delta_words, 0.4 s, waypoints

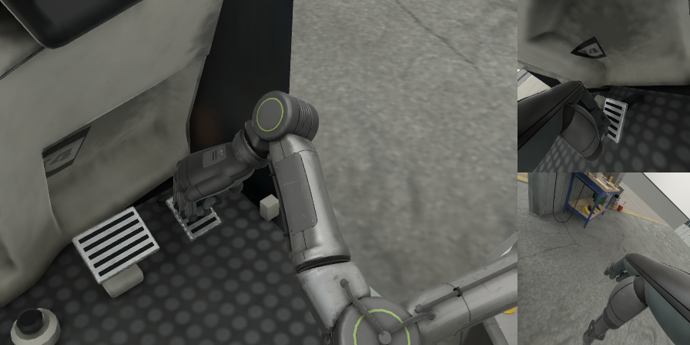R 310 369 1182, 0 100 0, -63 0 78, 114, tips 18 -13 147, 25 124 148, 5 125 149, -15 125 145, -33 123 122. L -98 735 651, -11 99 -1, 99 11 7, 0, tips 25 -53 96, 21 -57 148, 7 -52 89, -12 -48 79, -26 -46 71. Camera 1356, 0 70 71, 100 0 0

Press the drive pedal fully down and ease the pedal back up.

R right 0 tipaway 0 L right 6 down 31 near 8 tipaway 0t500500500i500500500m500500500r500500500l500500500
